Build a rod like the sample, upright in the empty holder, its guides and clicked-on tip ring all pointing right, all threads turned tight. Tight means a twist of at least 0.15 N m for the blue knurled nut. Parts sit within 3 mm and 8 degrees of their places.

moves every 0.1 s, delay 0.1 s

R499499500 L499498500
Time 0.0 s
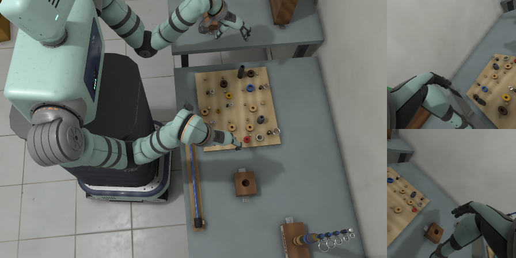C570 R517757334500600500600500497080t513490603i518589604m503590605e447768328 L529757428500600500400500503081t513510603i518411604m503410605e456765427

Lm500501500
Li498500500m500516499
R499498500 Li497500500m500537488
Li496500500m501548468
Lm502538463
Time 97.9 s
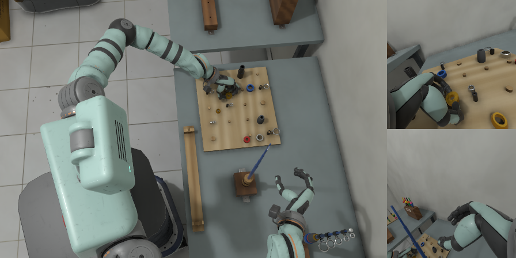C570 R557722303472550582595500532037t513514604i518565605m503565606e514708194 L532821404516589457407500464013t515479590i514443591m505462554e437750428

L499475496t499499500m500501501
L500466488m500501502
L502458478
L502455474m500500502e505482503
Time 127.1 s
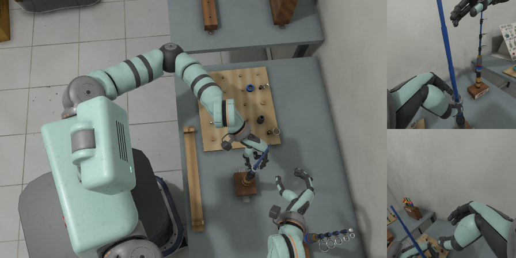C570 R557722303472550582595500532037t513514604i518565605m503565606e513708194 L543764319501582443400500499012t513478604i512444606m506463557e477751402

L499514500
L499505501
hold
hold
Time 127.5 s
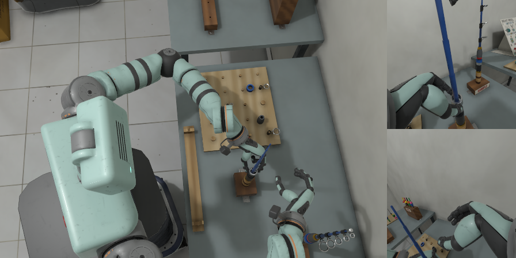C570 R557722303472550582595500532037t513514604i518565605m503565606e513708194 L543770319501582443400500499012t513478604i512444606m506463557e476754402

L498501501
L498504501
L499507501
L499509500
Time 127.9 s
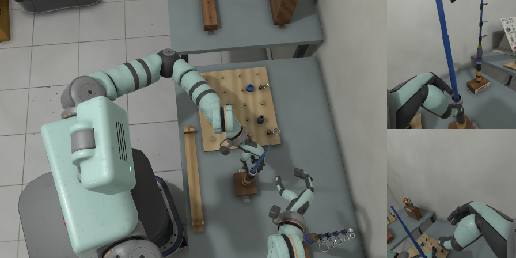C570 R557722303472550582595500532037t513514604i518565605m503565606e513708194 L543773319501582443400500499012t513478604i512444606m506463557e475755402

L499511500
L498513500
L498512501
L499509501t500497500i501505499
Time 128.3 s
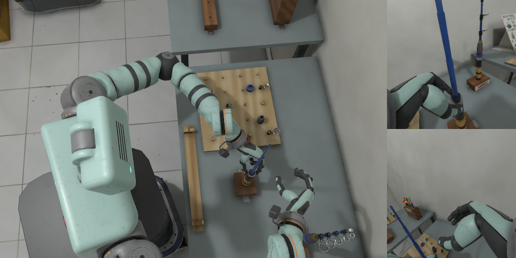C570 R557722303472550582595500532037t513514604i518565605m503565606e513708194 L543778319501582443400500499012t513478604i512444606m506463557e474759401

L499505500t500499500i500502500
Lt500501500i500499500
Li500498500
Lt500502500i500498500
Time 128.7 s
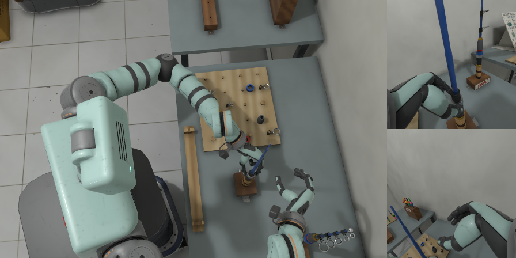C570 R557722303472550582595500532037t513514604i518565605m503565606e513708194 L543780319501582443400500499014t512480605i512442606m506463557e473760401

Lt500502500i500497500
Lt500506500i500494500m500500501
Lt500505500i500494500m500500502
Lm500500504
hold
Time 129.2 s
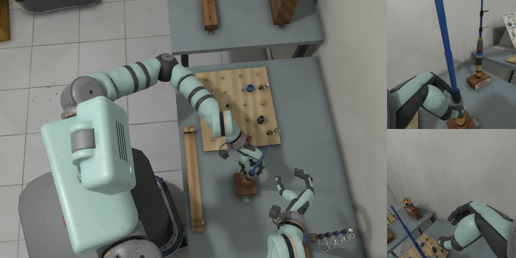C570 R557722303472550582595500532037t513514604i518565605m503565606e513708194 L543780319501582443400500499022t512484605i512437606m506463559e473760401

Lm499500503
Li500501500
hold
hold
Li500500499
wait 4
L498496512t500502500i500498500
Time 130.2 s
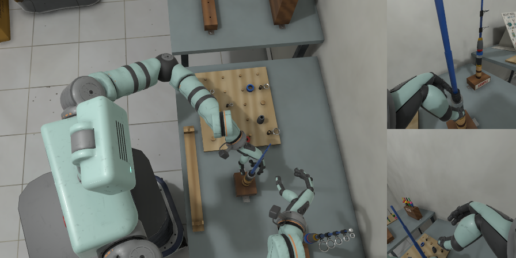C570 R557722303472550582595500532037t513514604i518565605m503565606e513708194 L543780319501582443400500499023t512485605i513436605m505463562e473760401

L499495525
L499498538500498500500
L498501547500496500500
L498506550500491500500
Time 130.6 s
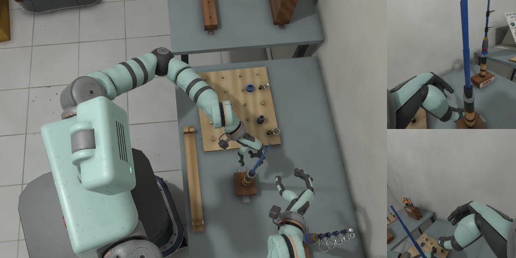C570 R557722303472550582595500532037t513514604i518565605m503565606e513708194 L543780332502582443400500496025t512487605i513434605m505463562e466758410

L498510549500486500500
L497511549500483500500
L498511548500482500500
L498511547500482500500
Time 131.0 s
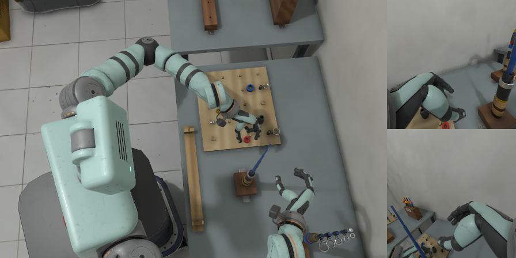C570 R557722303472550582595500532037t513514604i518565605m503565606e513708194 L542784354514582444403500475026t512487605i513434605m505463562e453760418

L498511547500482500500
L498511548501482500500
L498511548501481500500
L498511547500481500500
